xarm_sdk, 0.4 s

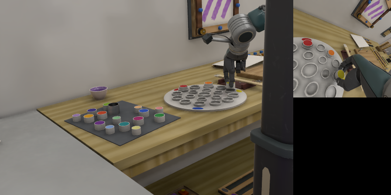R 427 -268 46, 0 1 -100, 87 -50 0, 23, tips 15 28 124, 24 66 125, 6 66 125, -10 43 56, -22 41 51. Base. Camera -470 439 372, 87 -37 -31, -41 -91 -7
arm.set_servo_cartesian([427.2, -267.9, 45.7, -179.9, -0.6, 60.1])
arm.set_gripper_position(207)
arm.move_thumb(14.9, 27.5, 123.9)
arm.move_index(23.9, 65.5, 125.1)
arm.move_middle(5.6, 66.2, 124.8)
arm.move_ring(-10.0, 43.0, 55.8)
arm.move_little(-21.8, 41.3, 51.0)
base.move(0.0, 0.0, 0.0)

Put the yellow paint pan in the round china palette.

arm.set_servo_cartesian([426.5, -268.0, 33.2, -179.9, -0.6, 60.1])
arm.set_gripper_position(75)
arm.move_thumb(15.6, 45.0, 118.9)
arm.move_index(22.7, 56.5, 122.7)
arm.move_middle(6.0, 57.8, 122.0)
arm.move_ring(-10.3, 42.5, 55.8)
arm.move_little(-21.3, 40.8, 51.5)
base.move(0.1, 0.0, 0.0)
